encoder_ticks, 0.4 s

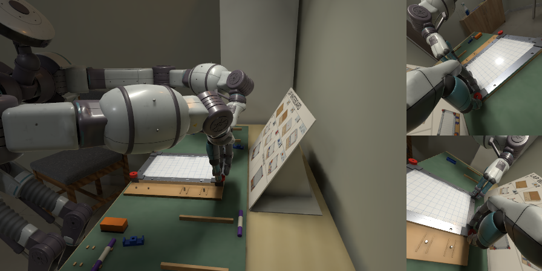R joints 130 40 -99 81 120 -55 -47, 851 -120 846, 1 1 -100, 22 97 1, 25, tips 21 34 154, 33 79 154, 9 79 154. L joints 122 31 -85 68 120 -76 -68, 855 75 844, -1 -1 -100, 20 98 -2, 25, tips 23 -33 154, 34 -79 154, 9 -79 154. Torso joints 281. Base. Camera 932 -871 1242, -16 93 -34, 99 16 -4
3526,2509,924,2968,3419,1417,1514,25,21,34,154,33,79,154,9,79,154,3434,2397,1079,2823,3419,1188,1269,25,23,-33,154,34,-79,154,9,-79,154,281,0,0,2048

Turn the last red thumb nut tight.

3536,2535,912,3007,3417,1428,1524,21,22,38,153,33,79,154,9,79,154,3433,2382,1087,2778,3420,1168,1244,21,21,-38,153,34,-78,154,9,-78,154,280,0,0,2048
